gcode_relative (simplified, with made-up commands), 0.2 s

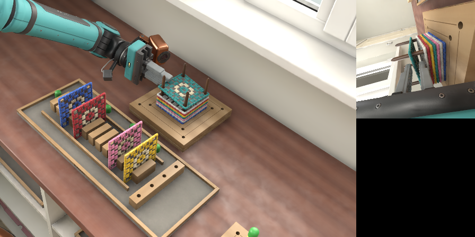R 704 -232 892, 0 -99 -11, 1 11 -99, 16. Camera -34 -667 1593, 64 33 -70, 55 -83 11

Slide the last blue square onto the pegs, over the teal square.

G91 G1 X2.2 Y15.8 Z11.1 A0.2 B-0.4 C-0.5 S16.2
